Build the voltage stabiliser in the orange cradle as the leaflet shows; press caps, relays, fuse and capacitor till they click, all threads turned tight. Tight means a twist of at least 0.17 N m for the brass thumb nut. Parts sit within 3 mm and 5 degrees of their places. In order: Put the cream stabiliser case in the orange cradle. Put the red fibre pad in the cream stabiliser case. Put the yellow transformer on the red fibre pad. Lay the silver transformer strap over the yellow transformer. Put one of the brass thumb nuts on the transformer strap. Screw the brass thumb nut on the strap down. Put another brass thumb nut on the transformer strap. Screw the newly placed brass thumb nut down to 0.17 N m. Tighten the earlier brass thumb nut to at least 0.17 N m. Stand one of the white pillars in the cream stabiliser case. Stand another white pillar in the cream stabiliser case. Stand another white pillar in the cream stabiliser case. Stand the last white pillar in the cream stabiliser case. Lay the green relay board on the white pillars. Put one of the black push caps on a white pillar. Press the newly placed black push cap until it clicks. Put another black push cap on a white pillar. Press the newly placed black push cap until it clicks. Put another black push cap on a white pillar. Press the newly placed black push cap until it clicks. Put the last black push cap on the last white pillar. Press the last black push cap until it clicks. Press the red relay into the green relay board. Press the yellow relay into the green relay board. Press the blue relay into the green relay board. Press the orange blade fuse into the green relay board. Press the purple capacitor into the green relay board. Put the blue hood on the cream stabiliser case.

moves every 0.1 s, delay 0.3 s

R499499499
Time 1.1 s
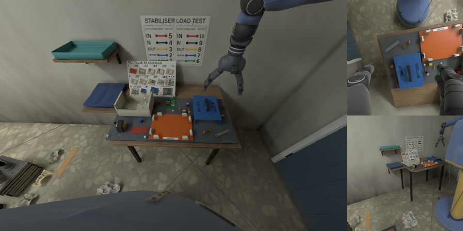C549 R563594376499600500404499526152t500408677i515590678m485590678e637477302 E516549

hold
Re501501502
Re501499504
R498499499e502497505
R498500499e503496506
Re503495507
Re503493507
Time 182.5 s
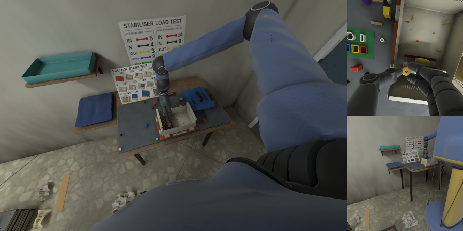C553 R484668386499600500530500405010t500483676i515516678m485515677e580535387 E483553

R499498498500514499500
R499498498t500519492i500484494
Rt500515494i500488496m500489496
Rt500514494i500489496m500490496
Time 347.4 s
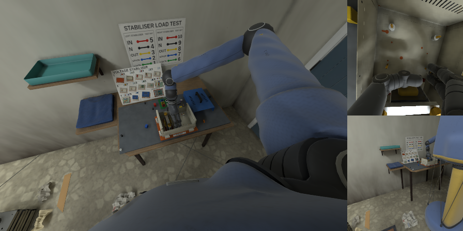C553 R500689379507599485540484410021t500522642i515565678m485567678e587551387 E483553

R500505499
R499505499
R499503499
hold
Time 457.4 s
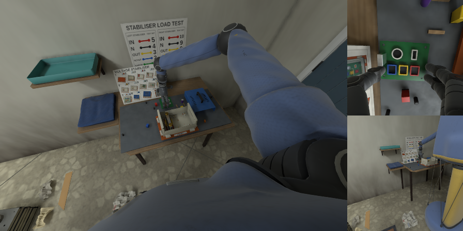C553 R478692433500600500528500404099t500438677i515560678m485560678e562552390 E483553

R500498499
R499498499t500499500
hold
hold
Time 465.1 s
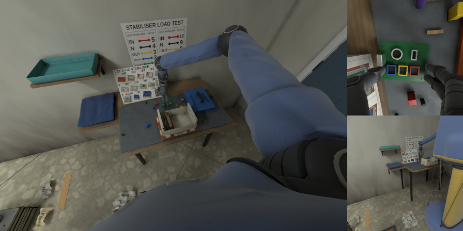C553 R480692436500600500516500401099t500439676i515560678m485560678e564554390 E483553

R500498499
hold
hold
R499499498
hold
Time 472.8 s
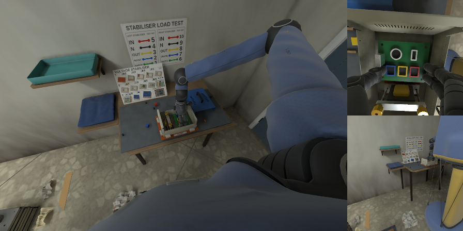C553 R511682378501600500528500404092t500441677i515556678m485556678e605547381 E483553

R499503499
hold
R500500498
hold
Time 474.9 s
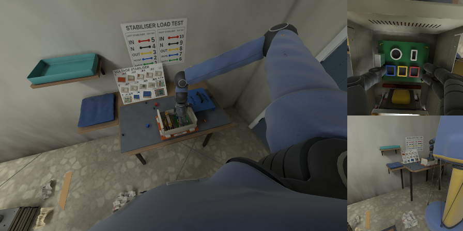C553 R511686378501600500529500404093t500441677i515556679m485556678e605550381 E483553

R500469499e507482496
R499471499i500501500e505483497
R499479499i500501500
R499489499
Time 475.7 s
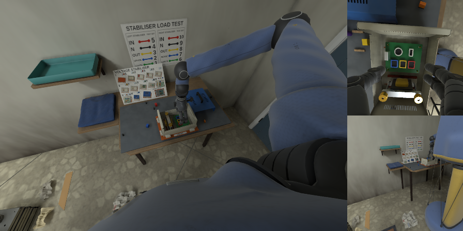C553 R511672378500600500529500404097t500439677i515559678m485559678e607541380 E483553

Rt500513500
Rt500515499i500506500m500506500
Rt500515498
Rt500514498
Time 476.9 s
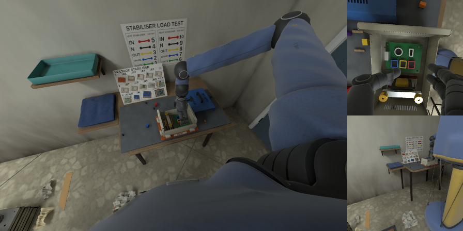C553 R511672378501600500529500404063t500480670i515566678m485566678e607541379 E483553

R499487500t500508498
R497477501500502500500t500508498
R493471506500506500500t500508498
R489472511499510499500t500508497
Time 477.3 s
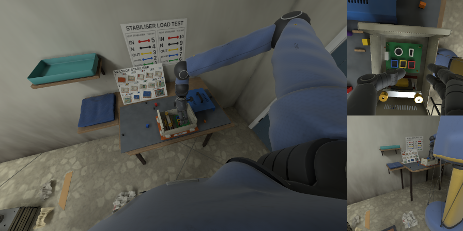C553 R511671378501600500529500404053t500490668i515566678m485566678e607541379 E483553

R481479520498516499500t500508497e484489505
R474488527498522499500t500508497e479494508
R468494535497528500500t500508497e473503510
R464497540497532500500t500508496e472507511
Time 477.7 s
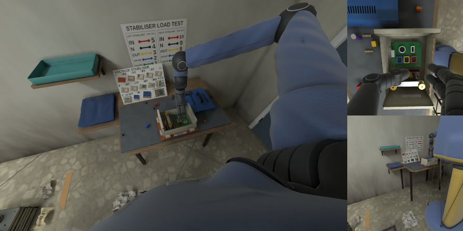C553 R508660382500600499518499402043t500500665i515566678m485566678e606535379 E483553

R462499542498534501500t500508496e471509511
R462500541498534501500t500508496
R463501541498534502500t500507495
R464506539499533502500t500505496
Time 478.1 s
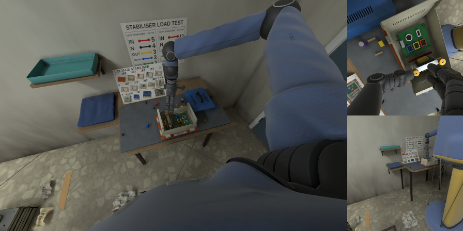C553 R494657398499600494476494403033t500510660i515566678m485566678e595533383 E483553

R468515535500529502500t500503497
R473526529500524502500t500502498e475527506
R479537522500519502500t500502498e480530505
R485545515501514502500t500501498
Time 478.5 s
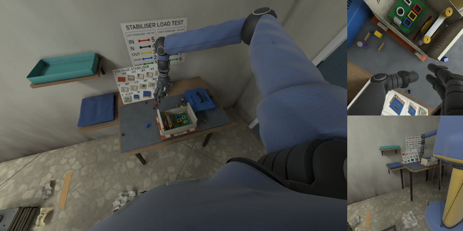C553 R479659415494599492433490426025t500518655i515566678m485566678e582540387 E483553

R491544508501508501500t500497501
R495539503501504501500t500496501
R498528500
R500519499t500499500e497513500
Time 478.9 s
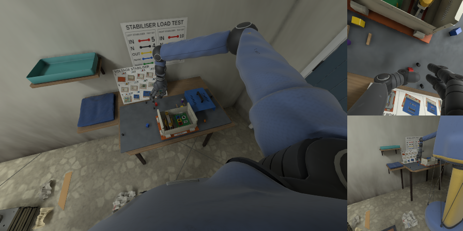C553 R471676425490599492417488446023t500520652i515566678m485566678e572551389 E483553

R501508499t500500499e498504500
R500501499t500501498
Rt500501498
Rt500502498
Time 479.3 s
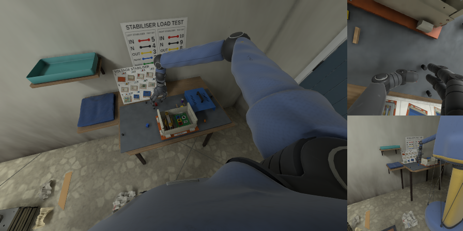C553 R470687425490599493415487448027t500517654i515566678m485566678e569560389 E483553

Rt500502498
Rt500502498
Rt500501498
Rt500499500
Rt500498500
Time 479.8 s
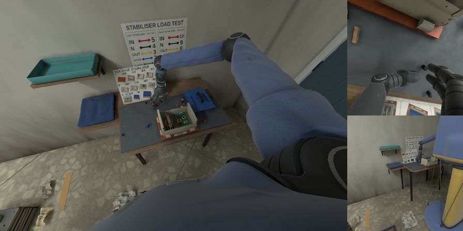C553 R470688425489599493416487448024t500519651i515566678m485566678e569560390 E483553

Rt500499500
Rt500500499
R500500499t500502496
R500505499t500502496
R501509499t500502495
R501510499t500502497
R500509499
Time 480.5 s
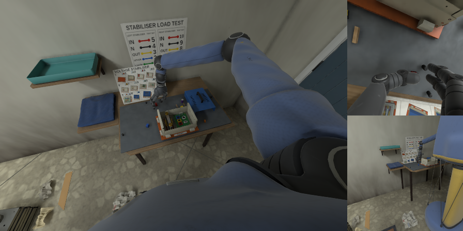C553 R471688425489599493416487448024t500519648i515566678m485566678e570560390 E483553

R500508498t500501499
R500508498t500500497
R500508499t500499498
R500509499t500499498i500501500
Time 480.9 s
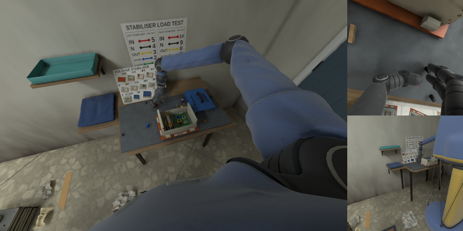C553 R471692426489599493416487448022t500522643i515566678m485566678e569563389 E483553

R500508498501500499500t500500498m500499500
R499505498m500498500
Ri500499500m500496500
Rt500500501i500498500m500496501
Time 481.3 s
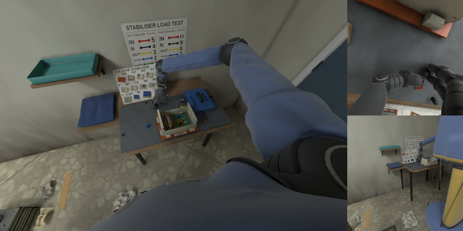C553 R471695426488599493416486448023t500521641i515567678m485568678e569565390 E483553

hold
R500498498
R500494499
R500494499
hold
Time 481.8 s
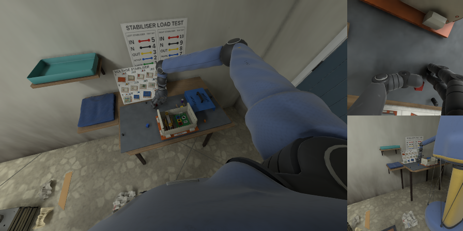C553 R471696426488599493416486448022t500522640i515566678m485567678e569565389 E483553

hold
hold
R500488499
R500476499
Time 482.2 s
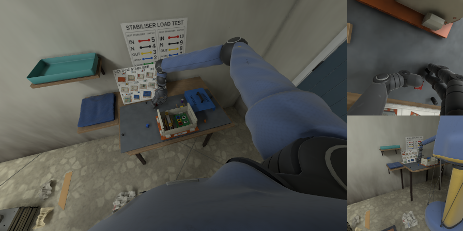C553 R471694425489599493416487448020t500522640i515566678m485564679e569564389 E483553

R499462499e504480501
R500455497500501499500e504474500
R502452495500503499500e508475499
R506457491500506500500
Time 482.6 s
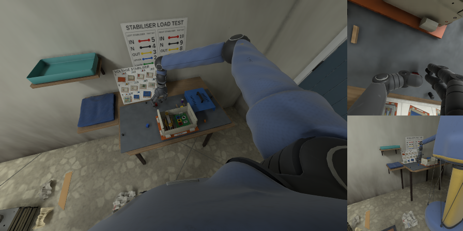C553 R471688425489599494416488448020t500522640i515566678m485563679e570562389 E483553

R513469484499511500500
R518477479499517500500
R526490470499524500500
R532496462499530500500
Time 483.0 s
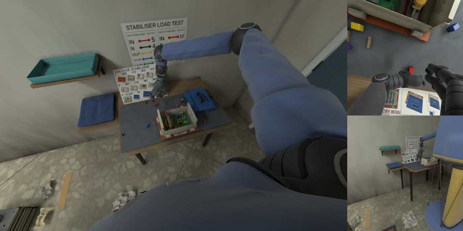C553 R473669423489599495412488453020t500522640i515566678m485563679e576551389 E483553

R535499458499533500500
R536498457499534500500
R537500456499535500500
R536500456499535500500e540500483
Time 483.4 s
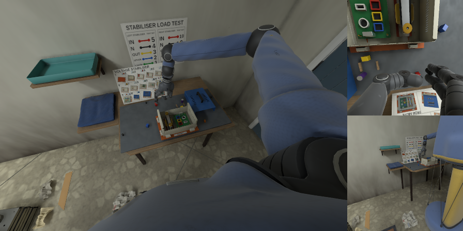C553 R485665410487599500401487489020t500522640i515566678m485563679e592552385 E483553

R534501459499533500500e535497484
R531503462499530500500
R526511469499525500500
R520519476499519500500
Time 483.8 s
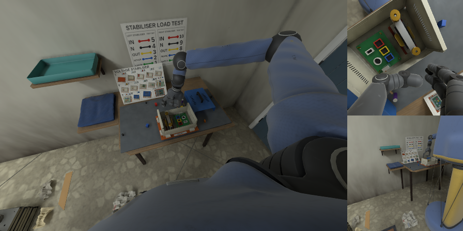C553 R500666393488599506409486539020t500522640i515566678m485563679e611555378 E483553

R513527484499512499500
R507531489500507499500e504518497
R502527494500504500500e501514498
R500518497
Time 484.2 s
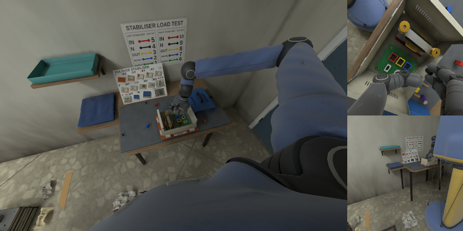C553 R510672381490599509427486567021t500522640i515566678m485563679e621558373 E483553

R500508498500500500500
hold
hold
hold
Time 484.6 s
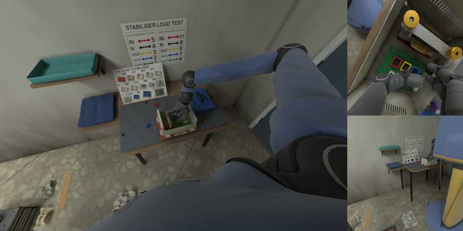C553 R512682379491599509431487571020t500522640i515566678m485563679e621564372 E483553

R499499499
hold
hold
hold
hold
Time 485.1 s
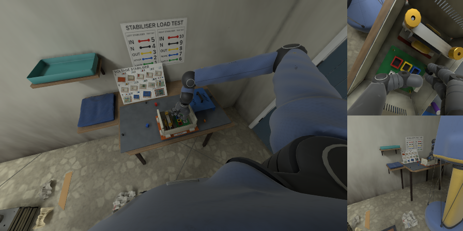C553 R512682379491599510430487571020t500522640i515566678m485563679e621564372 E483553

hold
R499499500
R498501501
R498503501
R499503499501500500500
R500502499
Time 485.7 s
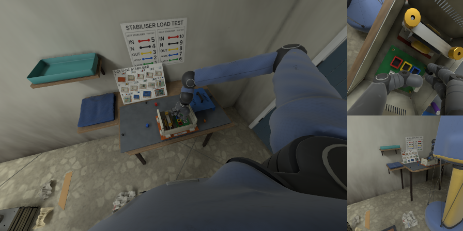C553 R512683380491599510430487571020t500522640i515566678m485563679e621565372 E483553

R500501498
R499501499
R499501499
R499502499
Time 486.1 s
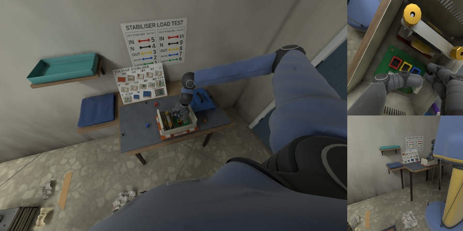C553 R512684380491599510430486570020t500522640i515566678m485563679e621566372 E483553

R499503498
R499504499
R499504499
R500503499
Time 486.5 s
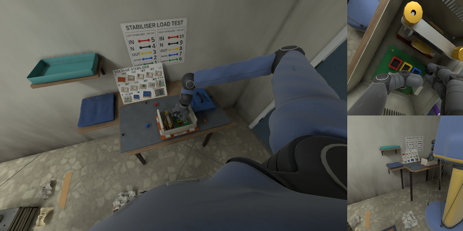C553 R512685380491599510430486570020t500522640i515566678m485563679e620566372 E483553

R499499499
R499498499
hold
hold
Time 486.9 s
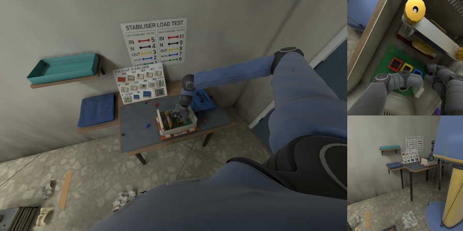C553 R512687380490599511431486570020t500522640i515566678m485563679e620568372 E483553

hold
hold
Rt500500501i500499500m500502500
Rt500500498i500482500m500510499
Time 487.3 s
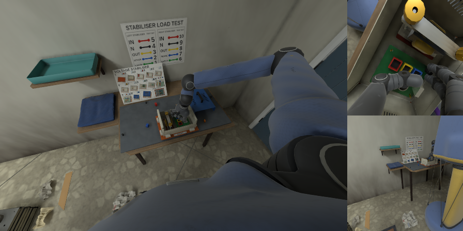C553 R512687380490599510431486571020t500522640i515565678m485563679e620567372 E483553

Rm500513499
Rm500515498
Ri500494500m500511498
Rm500504500
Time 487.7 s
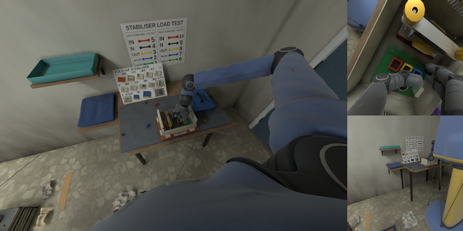C553 R511687380490599510431486570018t500522639i515557678m485568678e620567372 E483553

Rt500500501m500501501
Rt500500502m500498502
Rt500500502m500496502
Rt500500502
Rt500500502m500499499
Rt500500501m500501499
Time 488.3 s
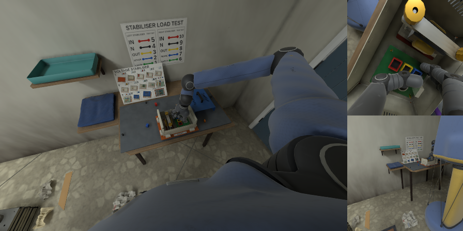C553 R512687380491599510430486570018t500522639i515547678m485578678e620567372 E483553

Rt500500498
R500497499
R500490499
R499484498499500501500
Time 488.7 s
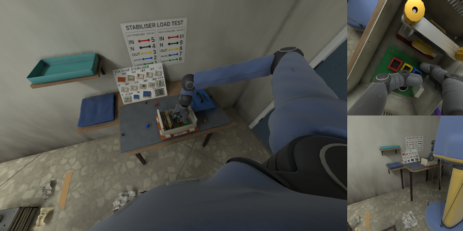C553 R512687380491599510430486570017t500522641i515547678m485575679e620567372 E483553

R499485494497499503500
R500491490494499504500
R501496488493499505500t500500501
R501500488492499506500
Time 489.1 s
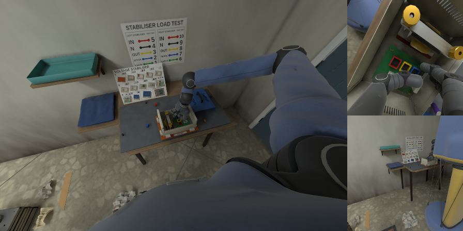C553 R512683380489599509431486571017t500522639i515547678m485576679e621566372 E483553

R500504491t500500502
R501505495t500500502
R500506496t500500501
R501506496t500500498
